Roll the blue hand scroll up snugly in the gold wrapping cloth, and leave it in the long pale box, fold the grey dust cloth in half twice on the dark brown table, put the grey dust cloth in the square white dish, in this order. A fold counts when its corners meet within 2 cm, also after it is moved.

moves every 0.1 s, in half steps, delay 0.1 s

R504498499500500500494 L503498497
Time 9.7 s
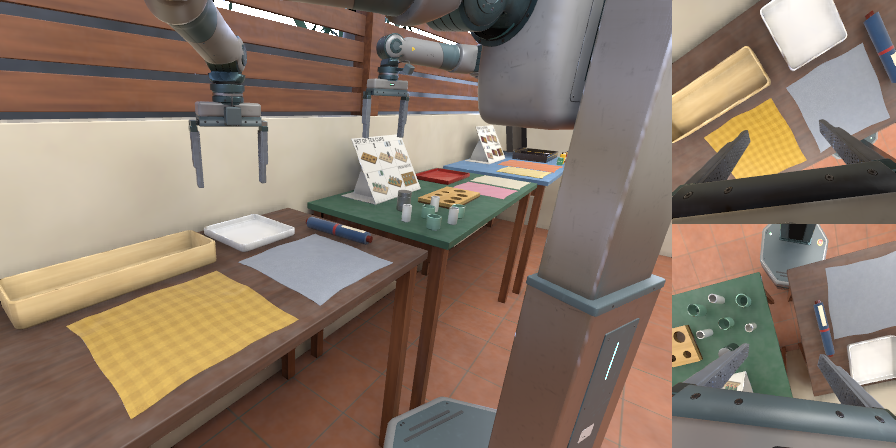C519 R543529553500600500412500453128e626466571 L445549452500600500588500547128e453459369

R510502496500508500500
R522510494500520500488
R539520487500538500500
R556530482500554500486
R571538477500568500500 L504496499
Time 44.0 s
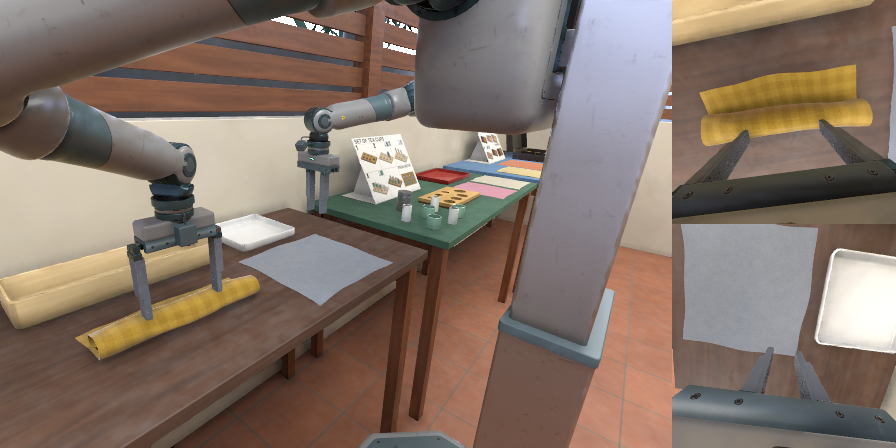C519 R491583515500600500424500565039e568496546 L430596404500600500567500574128e424495326

L446506548
L445508549
L448510546
L455514543
L461518534
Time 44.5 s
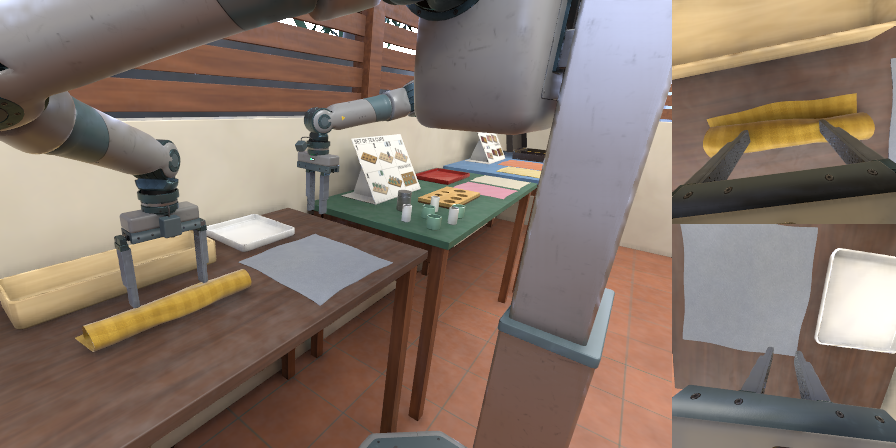C519 R491583515500600500424500565039e568496546 L419597414501600500567500574128e421496336

L469516528
L478506520
L485490516
L492468509
L501452499
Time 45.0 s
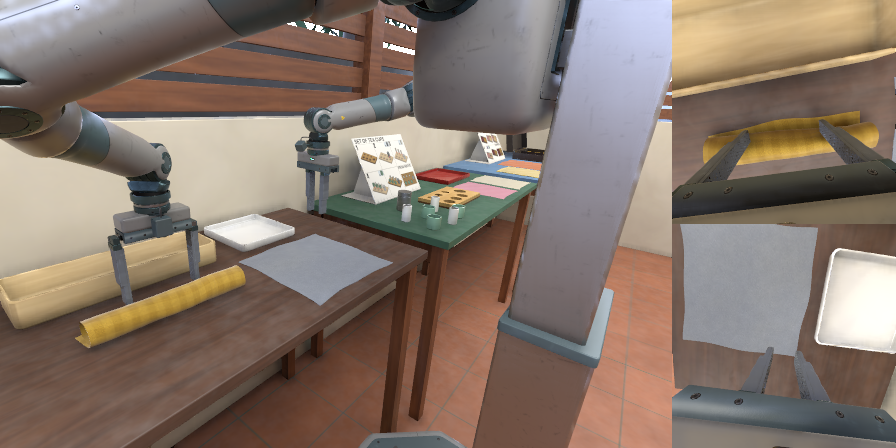C519 R491583515500600500424500565039e568496546 L414598418500600500567500574128e421496340

L524454479
L546468459
L564488446e507488451
L567500440e510492451
L552504456
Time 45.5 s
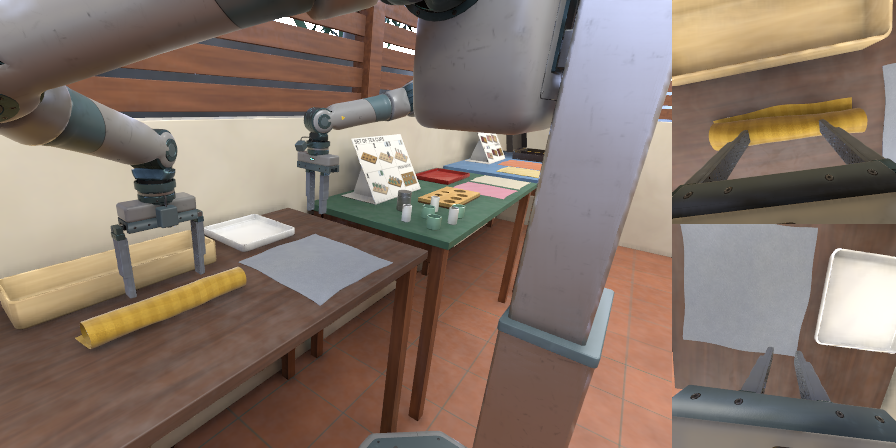C519 R491583515500600500424500565039e568496546 L422592411500600500567500574128e421493332

hold
hold
hold
hold
hold
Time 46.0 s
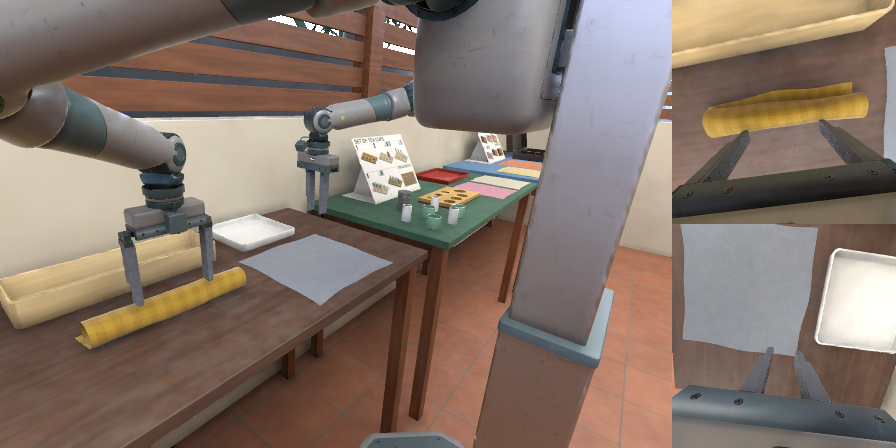C519 R491583515500600500424500565039e568496546 L426593408500600500567500574128e422493329

L497514503
L492530509
L482530519
L471518528
L458506537
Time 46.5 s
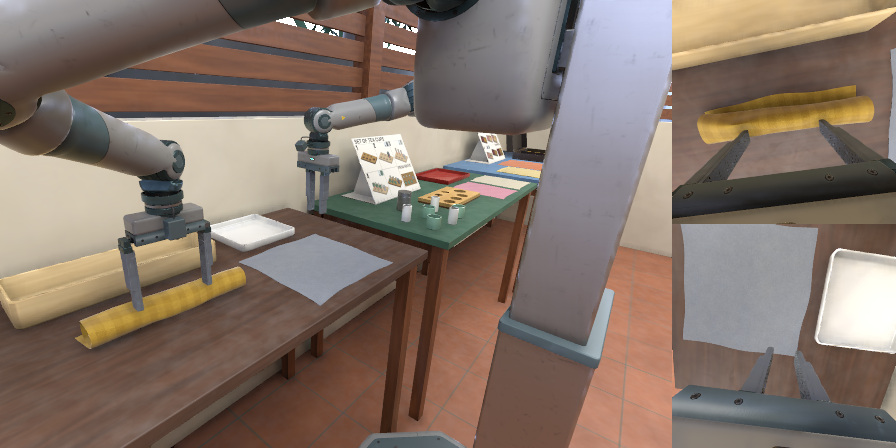C519 R491583515500600500424500565039e568496546 L423596411500600500567500574128e422495333

L452508542500498500500
L448506546
L446508548
L449512545e491504556
L454514541e494508553
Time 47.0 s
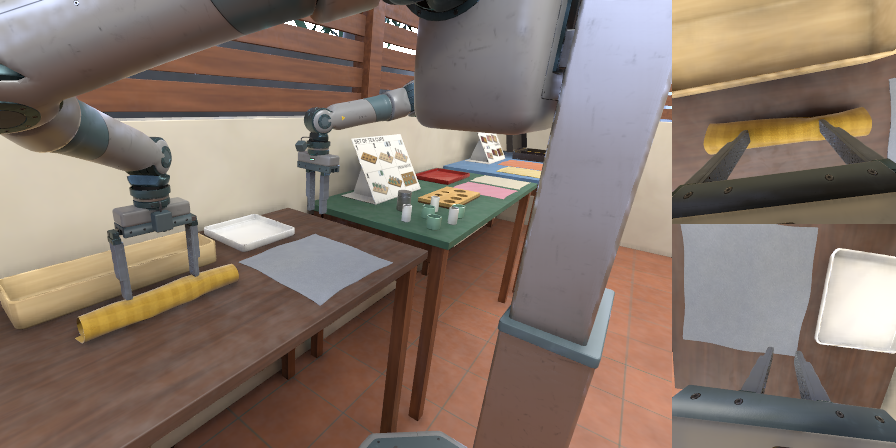C519 R491583515500600500424500565039e568496546 L412596420500600500566500575128e420496342

L461518534e497510548
L469518528
L478508520
L485490513
L494466508
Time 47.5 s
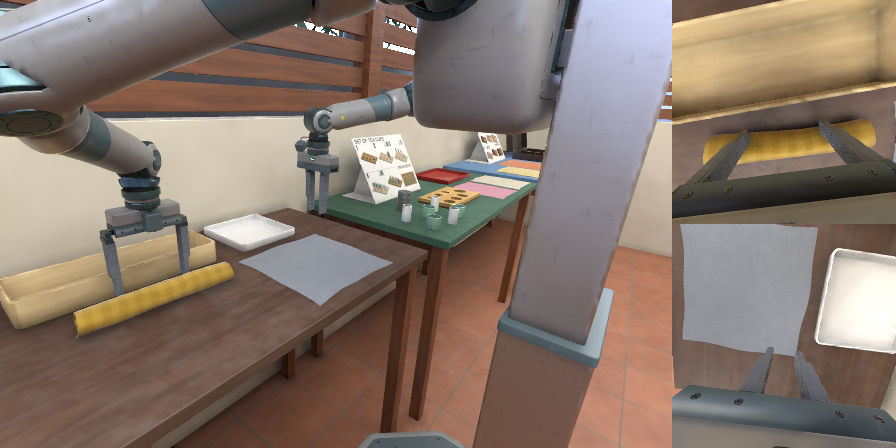C519 R491583515500600500424500565039e568496546 L406599426500600500566500575128e420497349

L500450503501502501500
L504442499500506500500
L507442493500512500490
L509458492500532500500
L512476489500554500491
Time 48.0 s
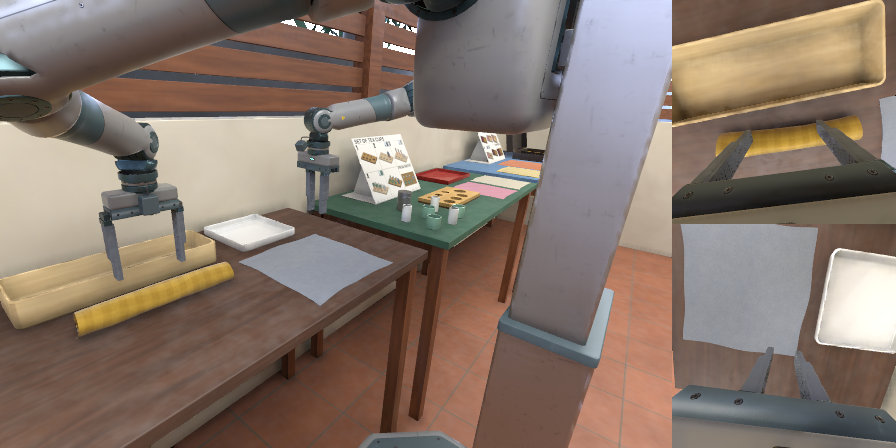C519 R491583515500600500424500565039e568496546 L406589426500600500571500570118e418493346

L513490491500574500500e494484500
L512496489500582500491
L513498491500586500500
L512498489500586500491
L513496491500586500500
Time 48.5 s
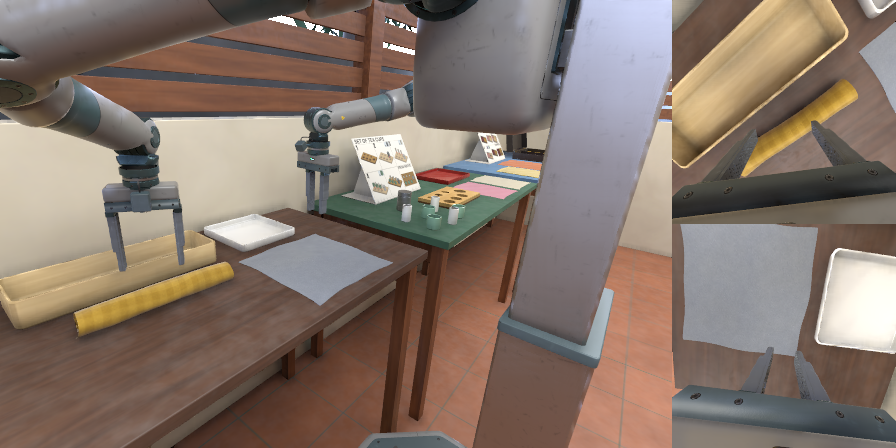C519 R491583515500600500424500565039e568496546 L408588424500600500597500522091e418490345

L512496489500586500491
L513496491500586500500e496486501
L512498489500586500492
L513498491500584500500
L512496489500580500496
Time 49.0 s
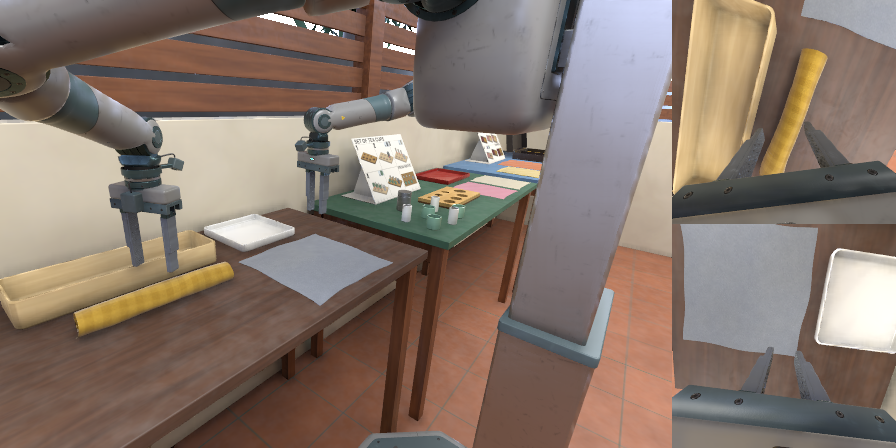C519 R491583515500600500424500565039e568496546 L410588422500600500593500463074e417487343

L512496492500566500500
L507496493500550500500
L506498498500530500500
hold
hold
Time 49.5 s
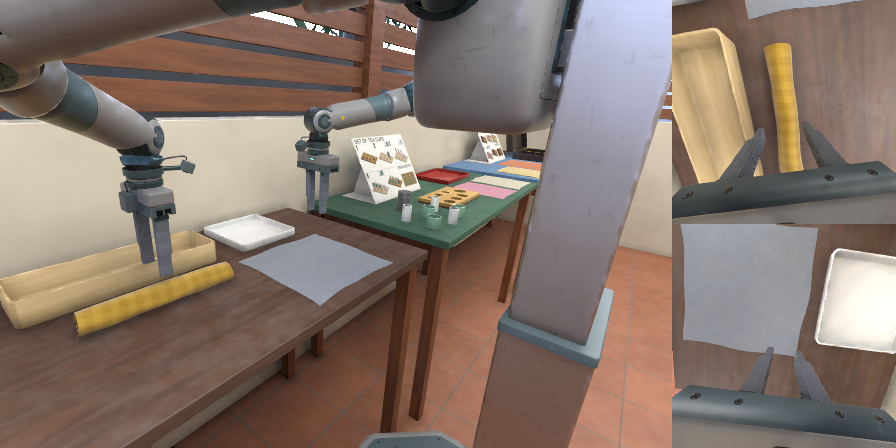C519 R491583515500600500424500565039e568496546 L411588421500600500575500434070e417486343

hold
hold
L504514496501504501500
L507530493501506501497
L509550492500506500500
L507560493500506500500
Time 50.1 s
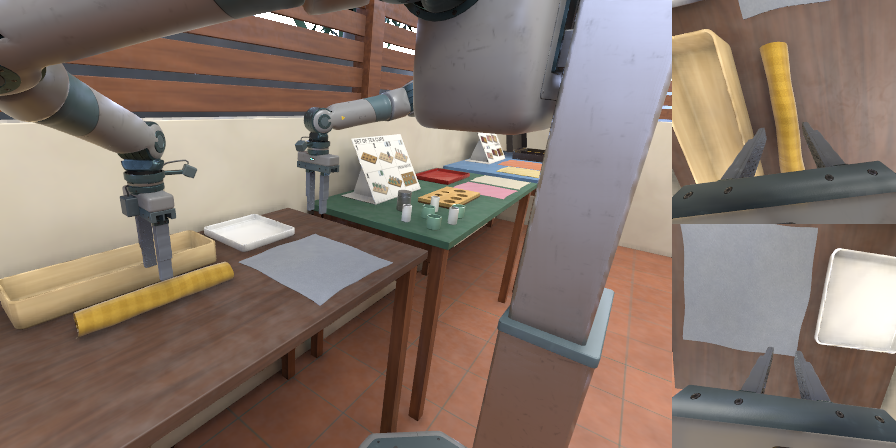C519 R491583515500600500424500565039e568496546 L412592420500600500573500432067e417488343

L507564496e506530524
L504562499
L503556500
L501546499
L503530497
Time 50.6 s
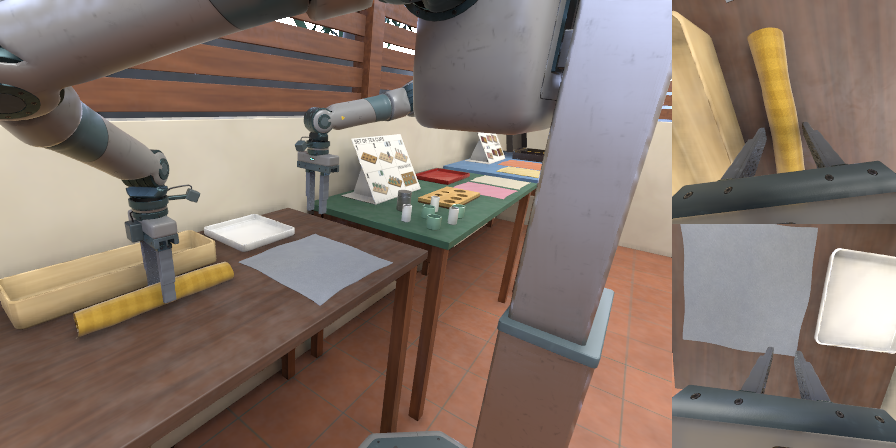C519 R491583515500600500424500565039e568496546 L412604420501600500572500430067e419494346

hold
hold
L501498501499500501470
hold
hold
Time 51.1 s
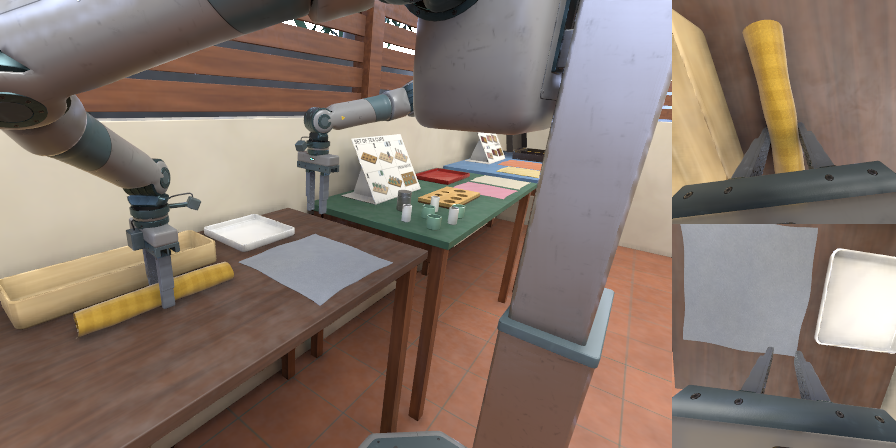C519 R491583515500600500424500565039e568496546 L413606420500600500572500430043e419495347

hold
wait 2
L503474500
L503448500
L503416500
L500394500
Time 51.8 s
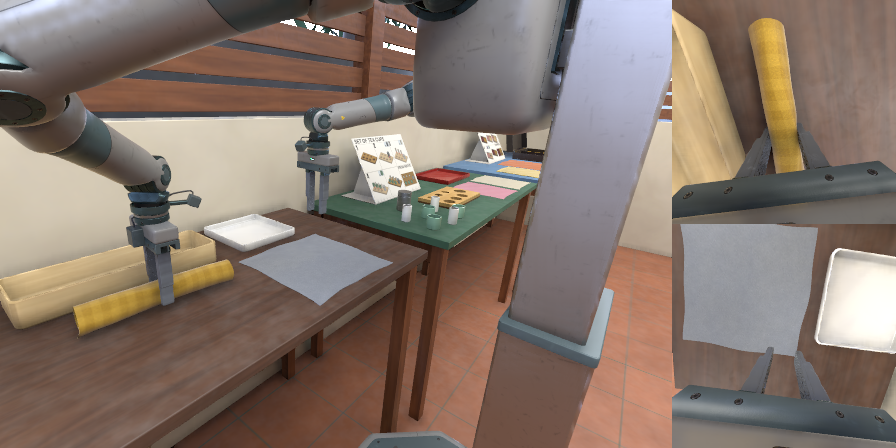C519 R491583515500600500424500565039e568496546 L412602420500600500572500430043e418492345

L488386508500498500500
L469392522e484448506
L436424546500496500500e485464540
L408458565500494500500e487484573
L388484578500492500500e491500599
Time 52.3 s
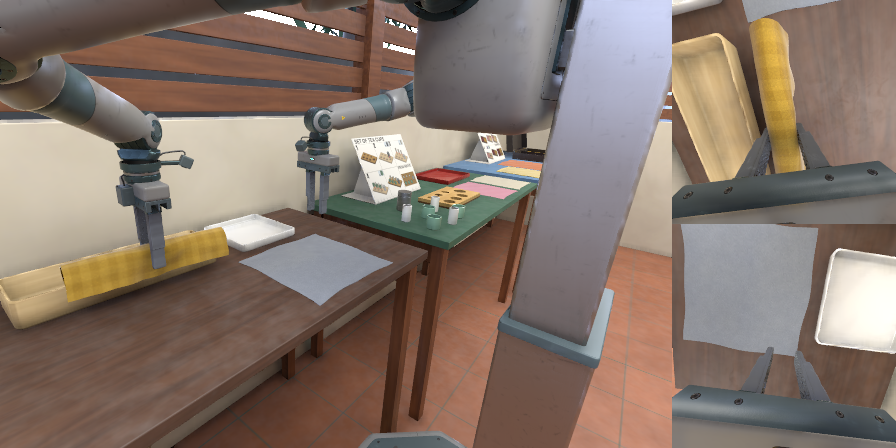C519 R491583515500600500424500565039e568496546 L406583424500600500573500431043e415483347

L382496583500492500500
L383506582501492501500
L392520574
L422548553501496504500
L454572533
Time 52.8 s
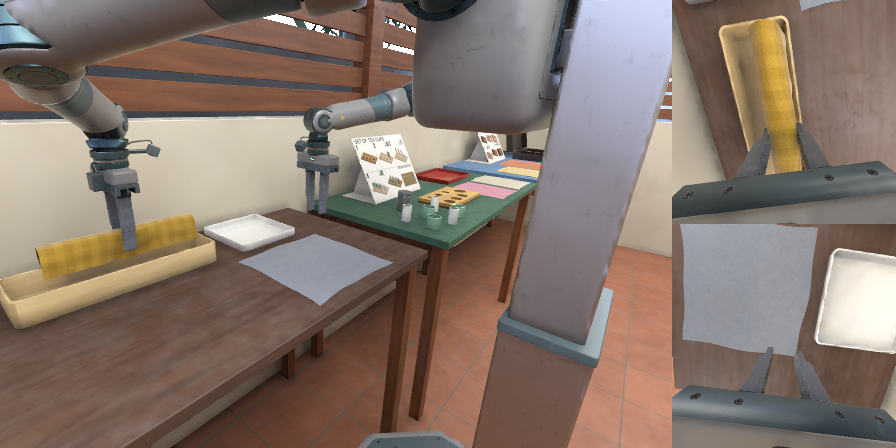C519 R491583515500600500424500565039e568496546 L383584441502600500576499435043e416487370

L487584509
L506582495
L518566484
L522552480e510526502
L524538479
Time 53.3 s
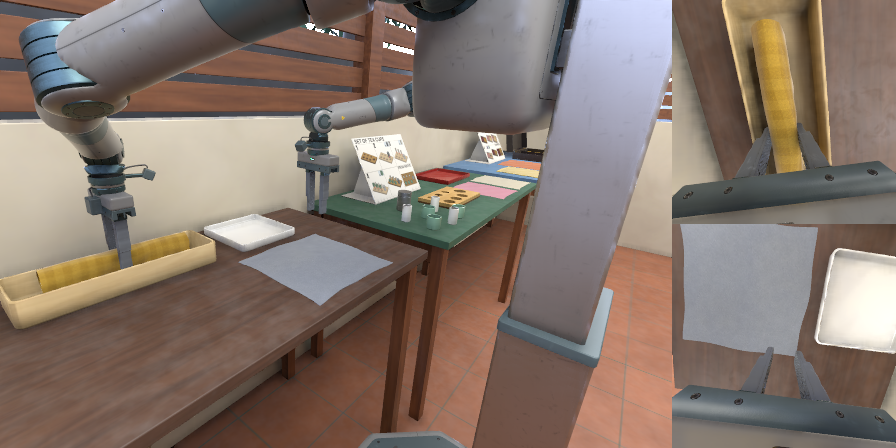C519 R491583515500600500424500565039e568496546 L380600442500600500577500436043e420496374

L522530480
L518518487
hold
L506500498
hold
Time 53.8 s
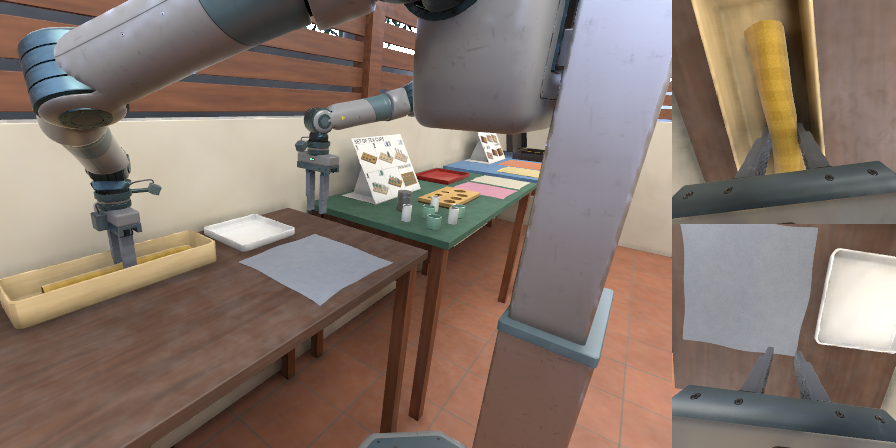C519 R491583515500600500424500565039e568496546 L383605439500600500577500436043e420497373

hold
L503500497500500500515
hold
hold
hold
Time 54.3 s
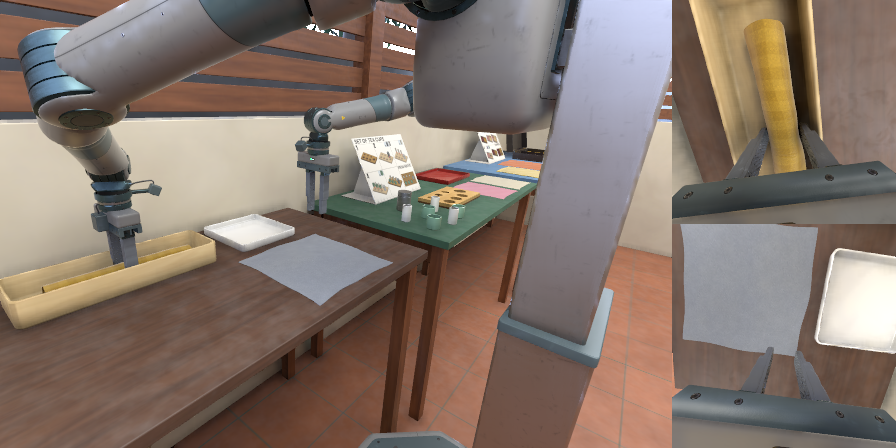C519 R491583515500600500424500565039e568496546 L384605439500600500577500436058e420498372

R499504501 L503486500
R493514507 L503466500
R485528513 L501438499
R478540520 L501414499
R476542521 L511402504
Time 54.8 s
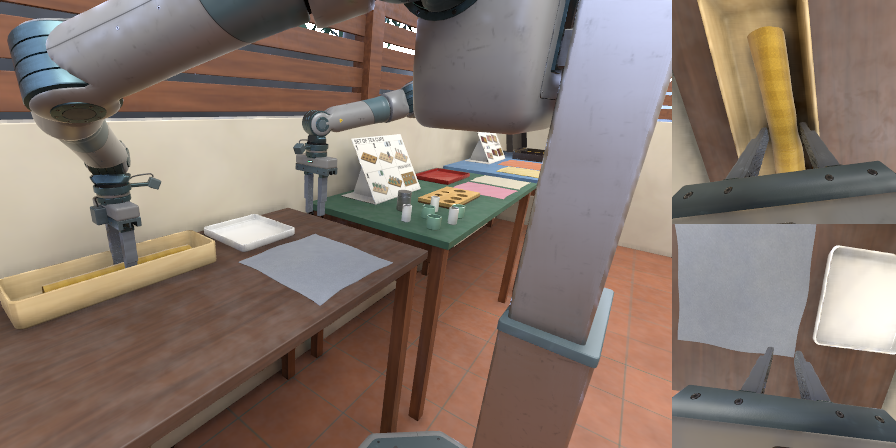C519 R488587517500600500424500565039e567498545 L384598439499600500577500436058e418494369

R479538519 L528402513
R486528515 L553422530e487460501
L584452546e495478518
L607478560e501494537
L619494568e507508547
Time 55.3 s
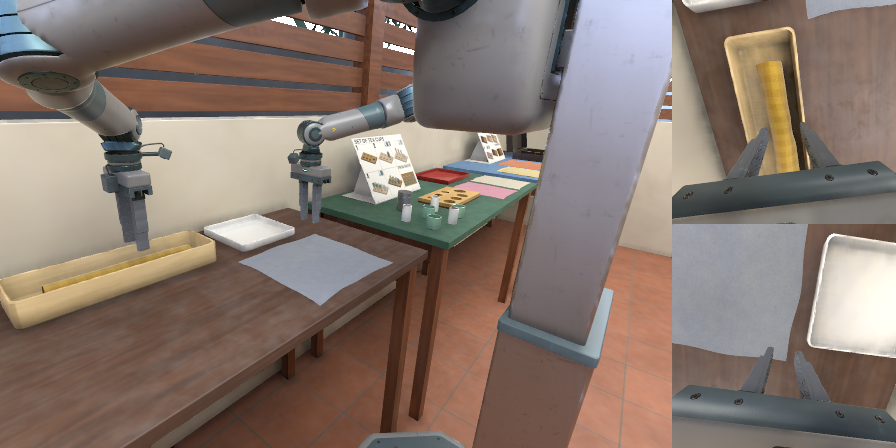C519 R485592520500600500424500565039e564501543 L395584446499600500577501436058e416486368

L620500570e511514555
L622502568e513516560
R501498499 L621502567e514516565
L621500567
L619502568501500499496
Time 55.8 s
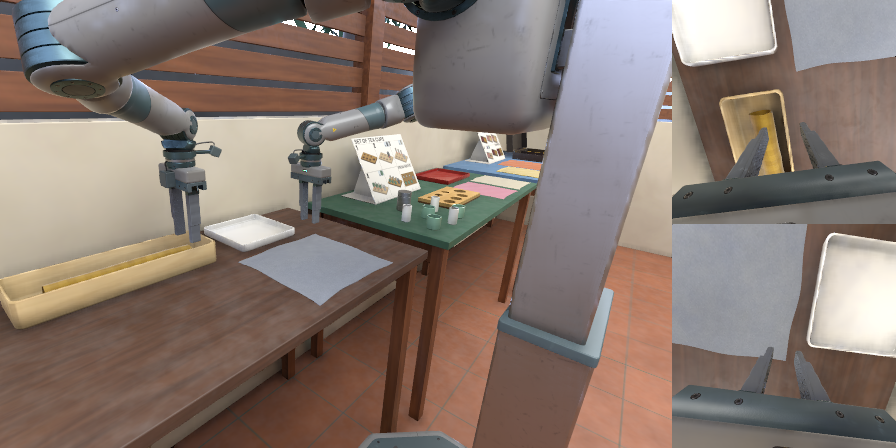C519 R485592520500600500424500565039e564501543 L419584460499600500577500436058e418489379

L619508568
L616518565499500499490
L611532562499502499500
L595538553500502500495e538534573
L575536540e532528557
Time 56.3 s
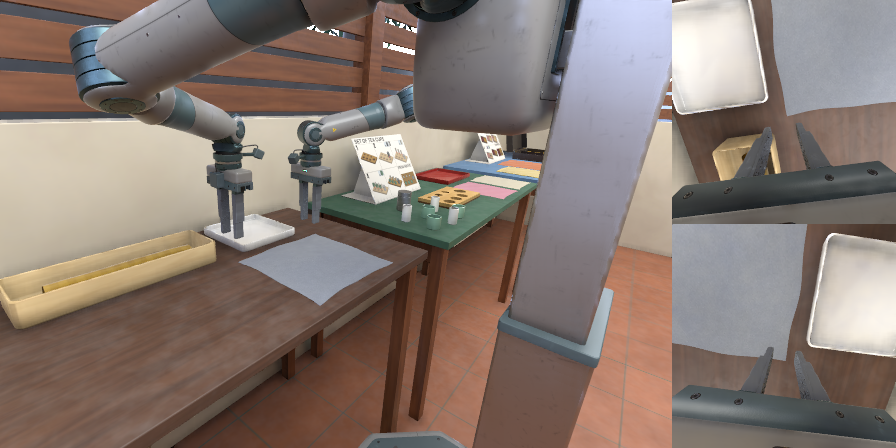C519 R485592520500600500424500565039e564501543 L442589473500600499576500435040e424495394

L549524526
hold
hold
hold
L501498499
hold
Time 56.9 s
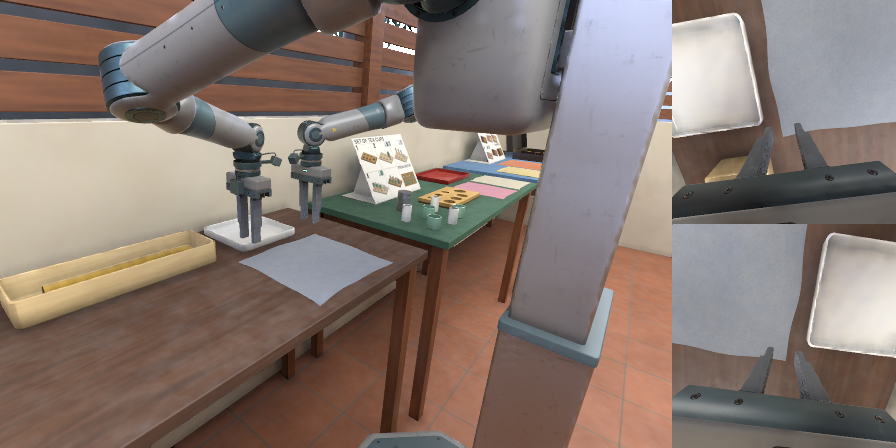C519 R485592520500600500424500565039e564501543 L448592476500600500576500435040e427497398

hold
hold
R500498497
hold
R499498496
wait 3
R502518496499500499500 L502518496499502499500
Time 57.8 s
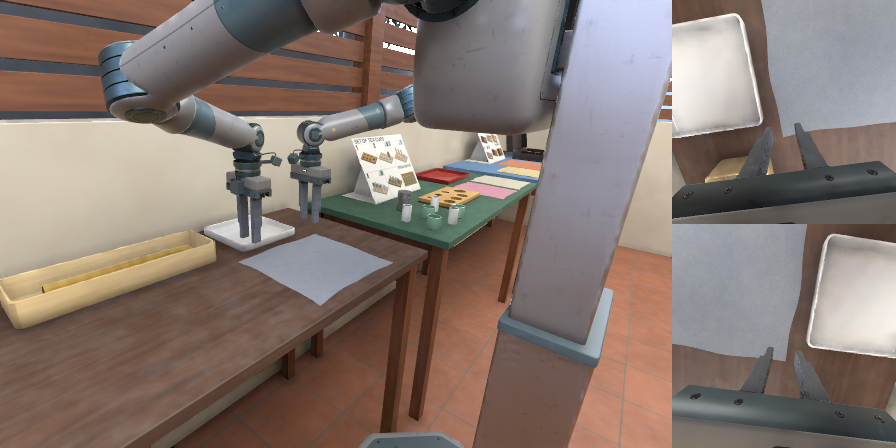C519 R485592520500600500424500565039e564501543 L448592476500600500576500435040e427497398

R503538495 L502540493497502497500
R505560493497500497500 L503562492496502496500
R505568493499500496500 L502570493
R502564493 L503564495497500497500
R503552495 L502552496
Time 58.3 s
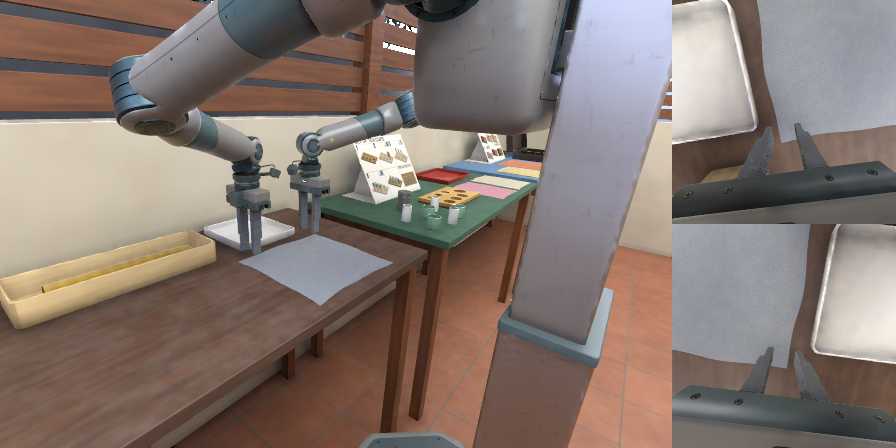C519 R485603519502600498424503565039e562506539 L448603476502600498575497434040e430504400

R502532496500502500500 L502530496
L501514499
hold
hold
hold
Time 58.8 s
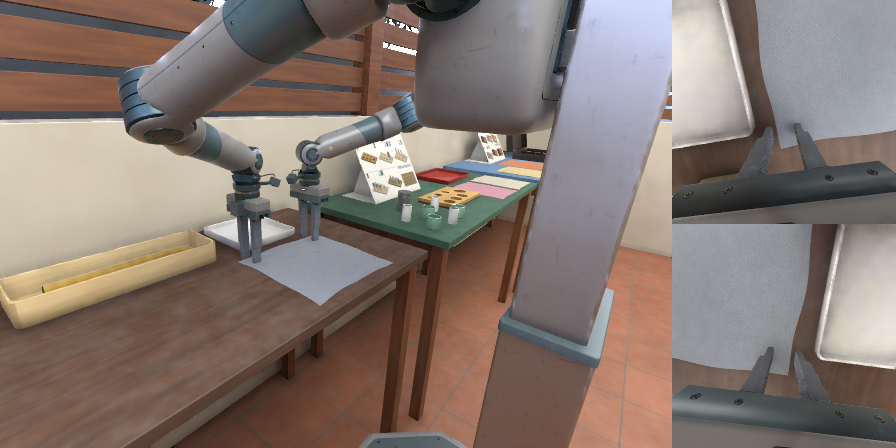C519 R485607518502600498425503566039e561508538 L448607475502600498575497434040e432506400

R504504496 L504504496
R506504495500500500493 L506504495500500500492
R510504494 L509504492
R513504491499500499489 L512504489499500499489
R515504490 L513504488
R515504490500500500492 L513504488500500500491
R515504490 L515504487
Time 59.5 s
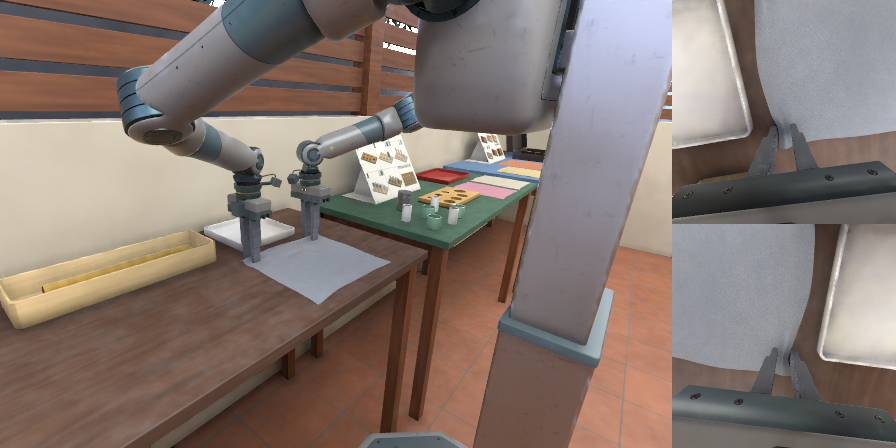C519 R487607517502600498425503566015e562508538 L449606474502600498575497434015e431506399

R513504488500500500492 L512504487500500500493
R513504488500500500492 L512504487500500500493
R510504491500500500495 L509504489500500500495
R509504492
L506504492
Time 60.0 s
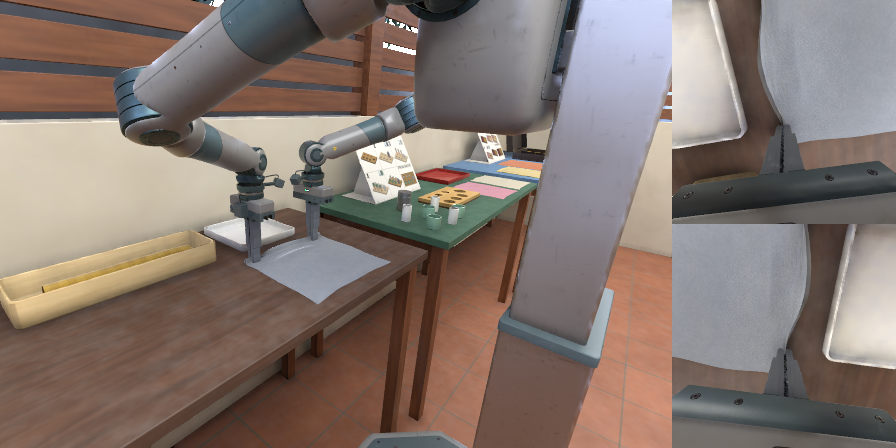C519 R488606516502600498425502566003e564508539 L451606473502600498575498434002e431506398

R507504496
hold
hold
hold
R510486491 L510486491
R519466483 L519466483e488482492
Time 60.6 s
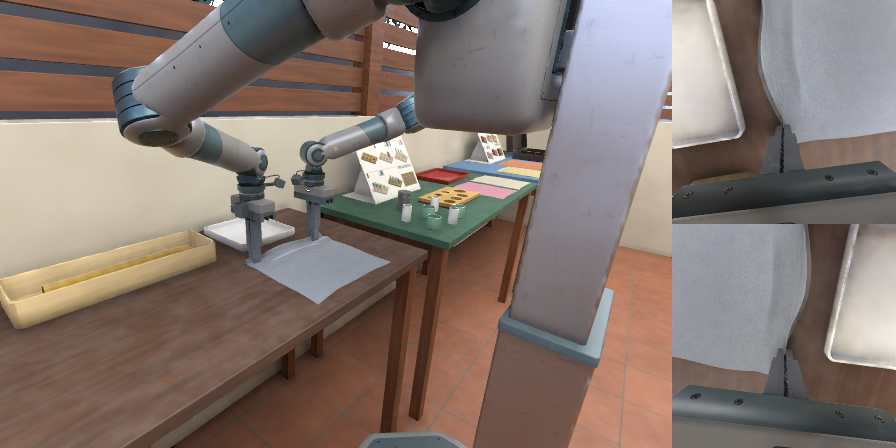C519 R489606516502600498425502566003e564508539 L451606473502600498575498434002e431506398

R532440469 L534440472e477468483
R542420457 L548420460
R559416446 L561416449
R568420438499500499500 L572420439
R576430432 L576430432
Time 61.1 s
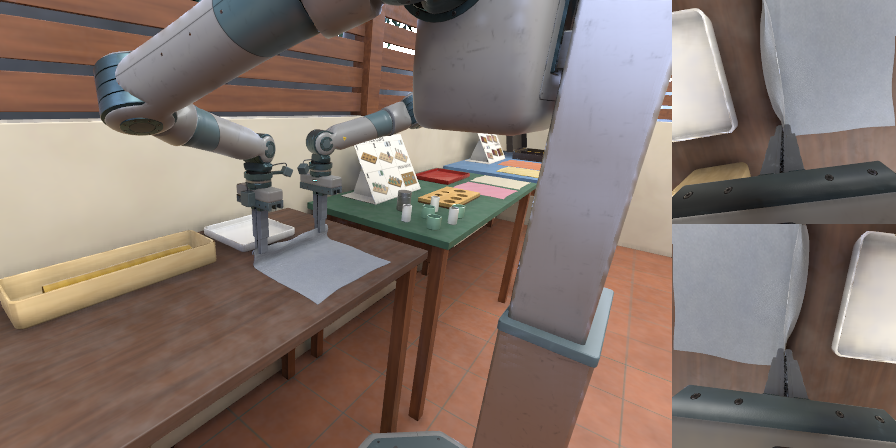C519 R496594508501600499425502566003e571503544 L460594466501600498575498434002e426500392

R580442427 L581442428499500499500
R585458425e531492510 L587458423
R590476421 L591476422
R591496419 L591496419
R590516421 L591516419e512534487
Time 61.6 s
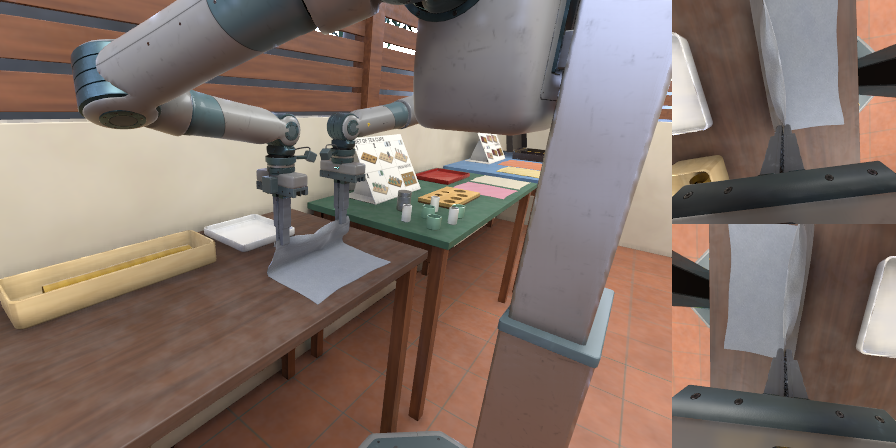C519 R513585494502600498425502566003e578503546 L476585451502600498575498434002e424500387

R584536426 L585536425
R575552434 L579554433
R562564443 L564564446
R548568455 L552568456
R536564465 L537564467
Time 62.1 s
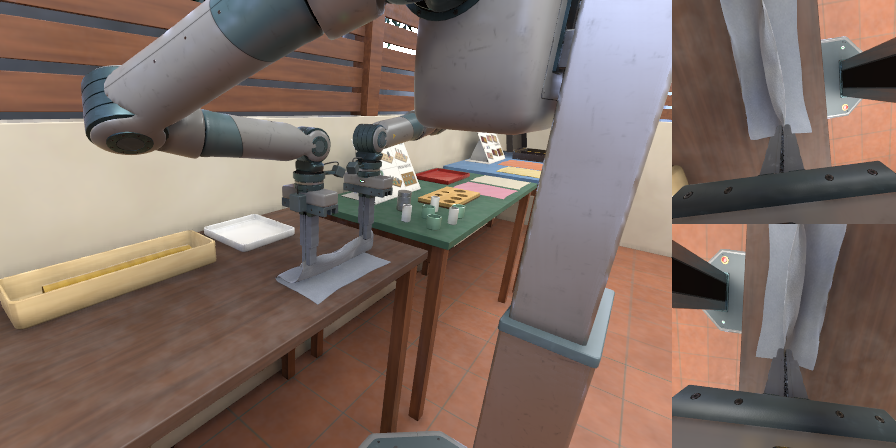C519 R528593480502600498425503566003e584512542 L492593437502600498575497434002e429511384

R527554476 L528554475
R518536484 L517536483
hold
hold
hold
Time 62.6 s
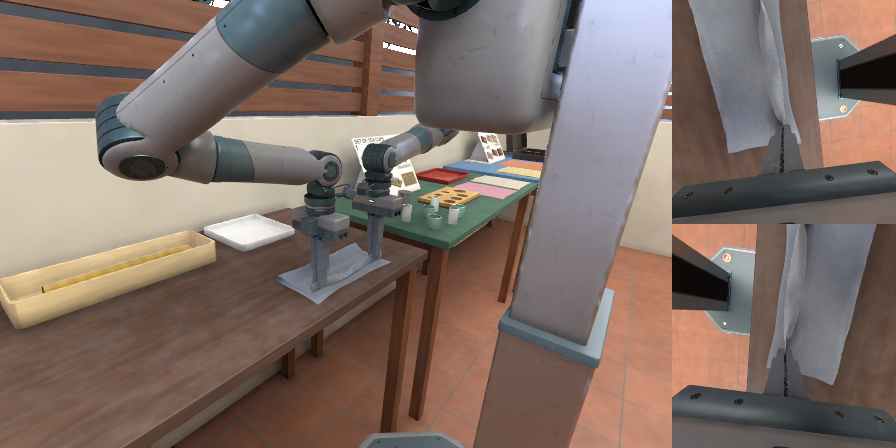C519 R532602476502600498425503566003e586517539 L496602433502600498575497434002e432516382

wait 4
L499498499
hold
hold
hold
R503504495 L504506496
R506510492 L507512493
R506514492 L509514492
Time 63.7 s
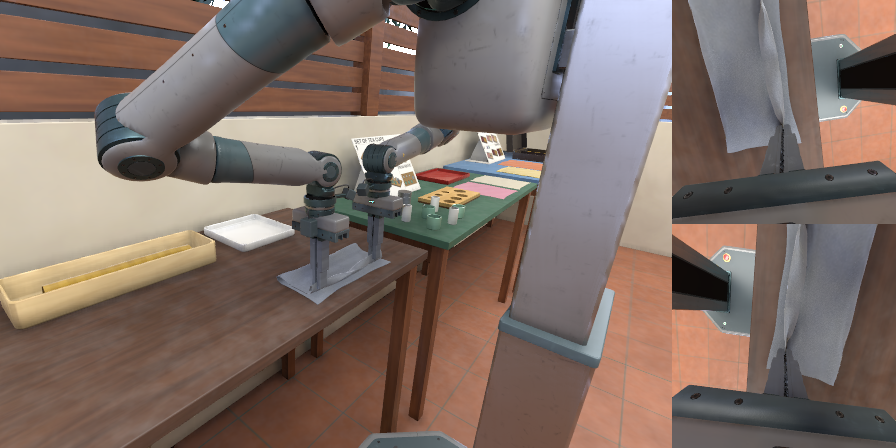C519 R532603476502600498425503566003e586517539 L496603433502600498575497434002e432517382

R506512495500500500520 L507512493500500500520
R503508497
hold
hold
R503498497500500500508 L500498497500500500508
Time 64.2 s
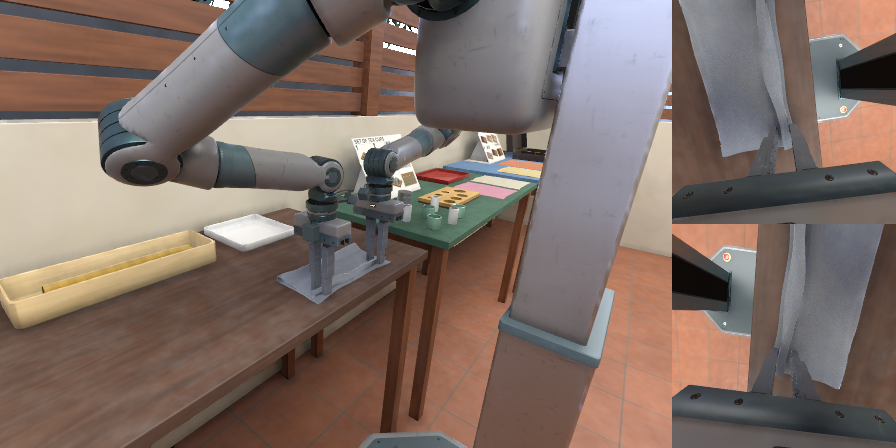C519 R533605475502600498425503566023e587518538 L497605433502600498575497434022e433518382

R512492495 L505494490
R520486493500500500494 L508488479500500500494
R533488489 L515488465
R543492488500500500492 L517492456500500500492
R546500489e524498503 L517500456
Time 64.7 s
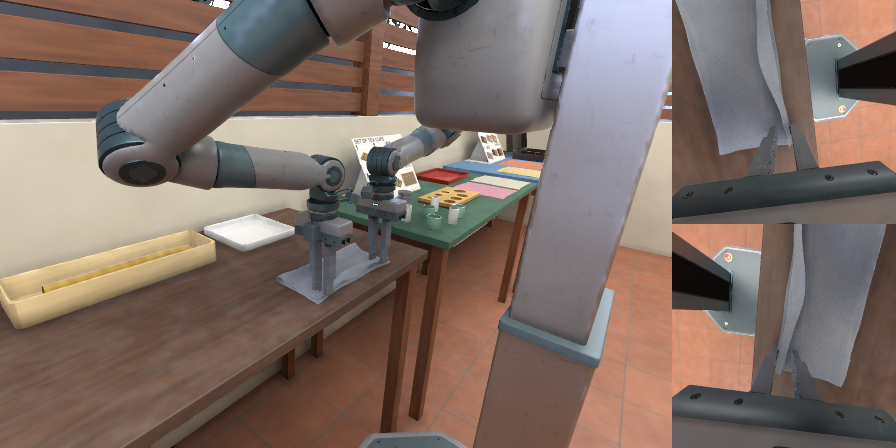C519 R536603474502600498425503566016e590518538 L499603429502600498575497434016e432518379

R540506491 L514506461
R529516493 L509516474
R516520497 L504520483
R507498496 L502498493
R501470499500502500504 L501470499500498500504e490484506
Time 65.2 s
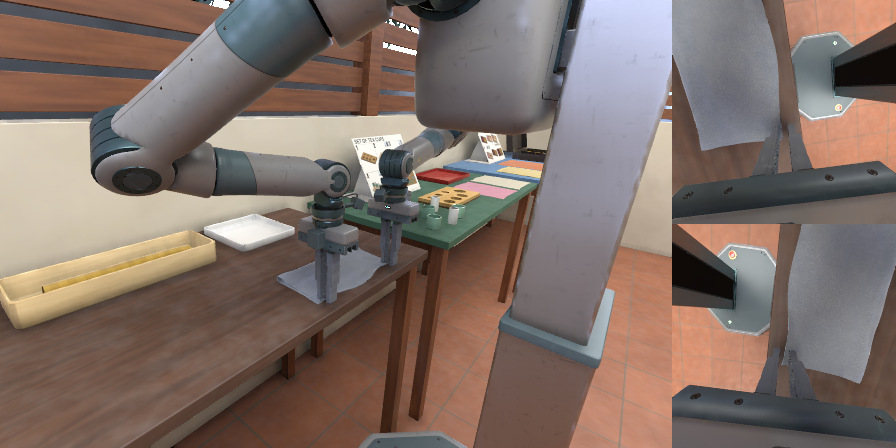C519 R543606473502600497425503566017e593519538 L501606423502600498575497434016e433520376

R491458511501512499500 L508458509501486501500
R479466524501528499507 L516466521501470501510
R462478544501550499500 L527478540501448501500
R448482559501570499509 L534482553501430501508
R438480571503582497500 L540482563503418500500
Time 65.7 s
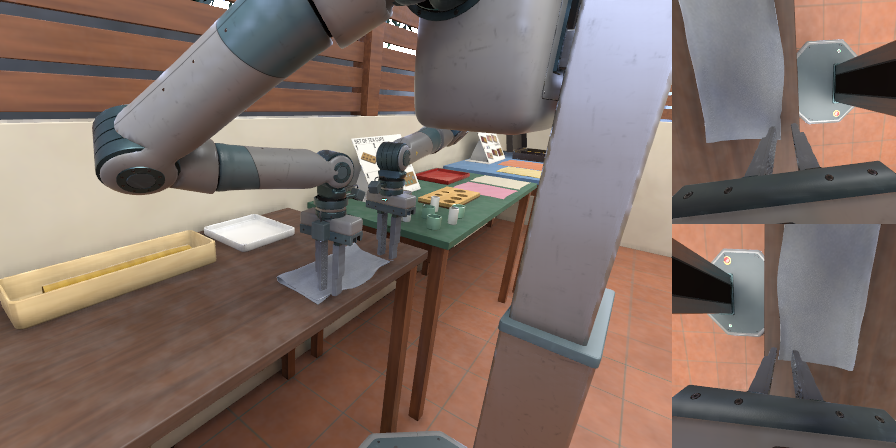C519 R539600477503600498437503578037e594516540 L503600427502600499586498449036e435522379

R434480577503588497508 L543480566504412502509
R432478577503590497500e490488506 L542478569504410502500e561554542
R432478577503590497508 L544478568503408503508e565552547
R433478575503590497500 L544478571503408503500
R436478573503588497504 L546480574503410503503
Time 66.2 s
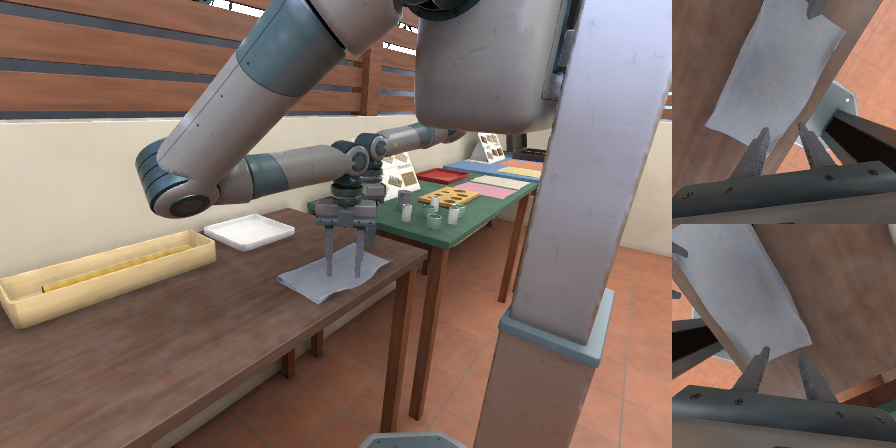C519 R526596493503600497494503600053e592514541 L512596441501600501600499509053e448534387

R448482559504582499500 L557484589503416503500
R462486539504574499500 L569488602503424503500e589530592
R482492513504560499500 L578492612503438503500e587508613
R498496494503548500500 L581496618503452503500e586496616
R508500482501538499500 L581498618504462502500e593496605
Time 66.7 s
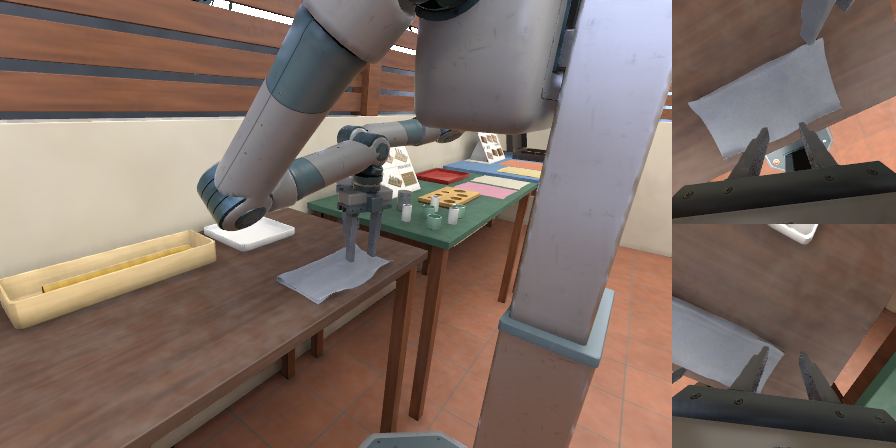C519 R517593503503600497546501589057e591516540 L524593461498600502580501560056e466539405

R511500479501534499500 L575498612504466502500e595498592
R510500481501528499500 L565498592503472500500
R507498483500520500500 L548498570503478500500
R504498489500512500500 L530500540
R502498493 L514498519
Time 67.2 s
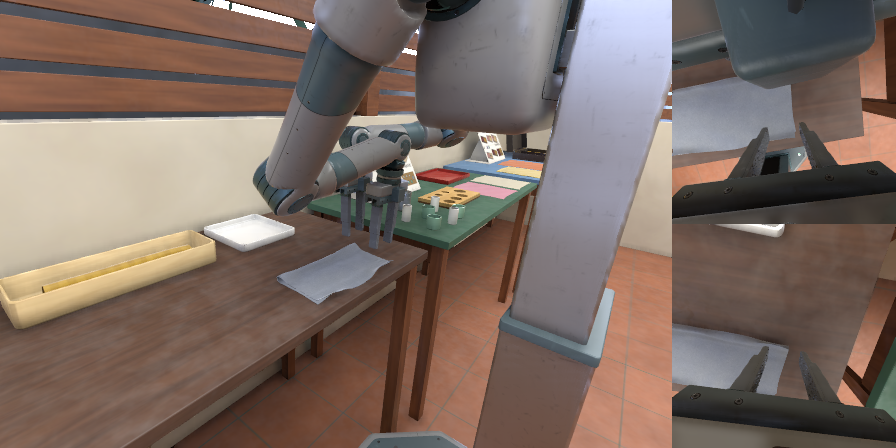C519 R519594499503600497564500577057e592518539 L538594481496600502566501575056e482539420

hold
hold
hold
hold
R508516491499502501490 L498518491499502501491
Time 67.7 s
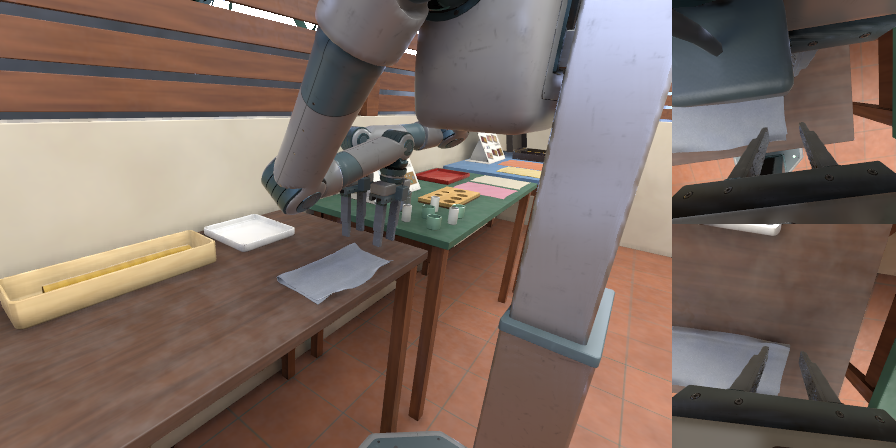C519 R519594499503600497565500576057e592519539 L539594482497600503565500576056e483539420

R515536484497502503484 L495536486497502503485
R518554478496504504500 L493554483496504504500
R518560478497504505500 L494560484496504504500
R512556484 L495556488
R508548491 L499548493
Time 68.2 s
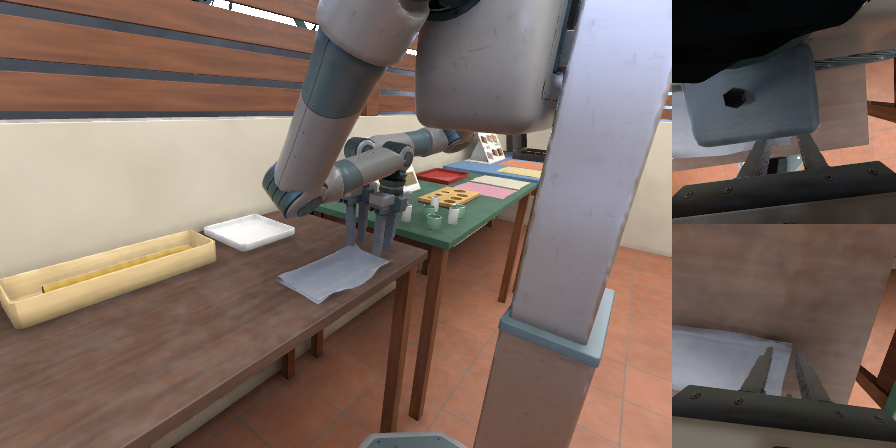C519 R522603496501600494567504574041e597523536 L538603480494600500566504575041e484541418

R502530496499500501500 L499530496
L500514497
hold
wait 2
R499506496 L499506496
R496506493499500501491 L496504493499500501491
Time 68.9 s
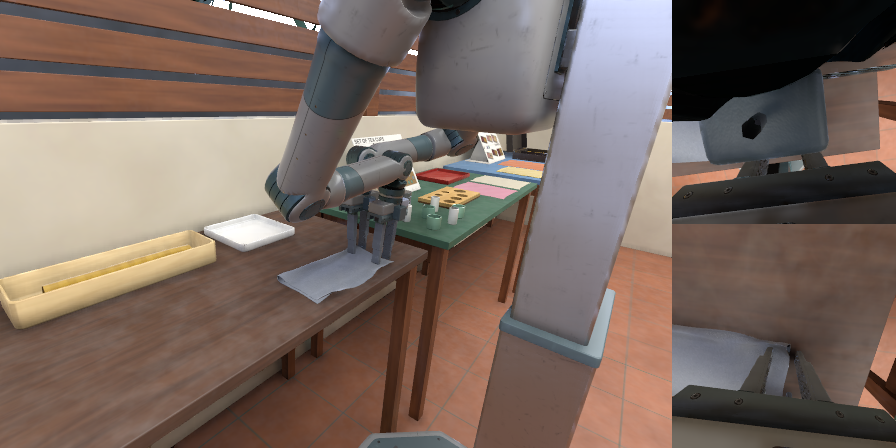C519 R522606496500600494567504574041e597524535 L538606480494600500567504574041e485542417

R494504490 L494504490e493496501
R492504488497500503492 L491504487497500503484
R490504485 L489504488498500504500
R491504487496500504490 L489506488498500504492
R488504484494500505500 L490504485496500504500
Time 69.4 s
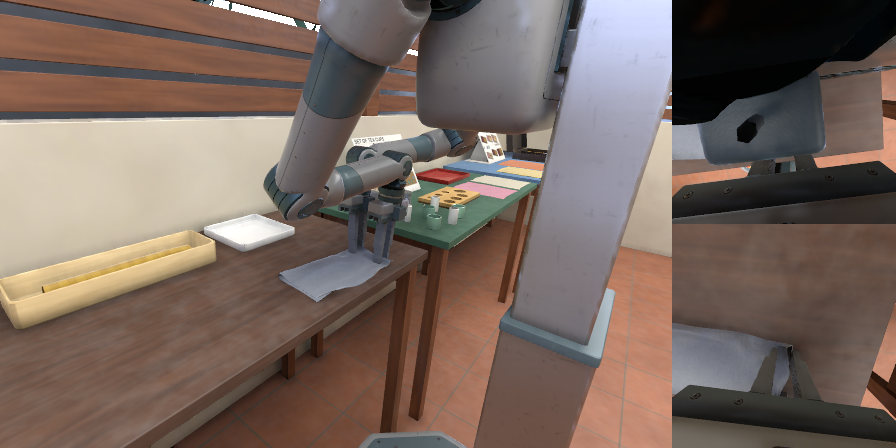C519 R521606495499600493567506574015e597525534 L537606479492600498567506574015e484541418

R491504487493500507493 L490504485494500505493
R491504487491500505493 L491504487493500507493
R494504490493500504500 L494504490494500505500
L495504491
hold
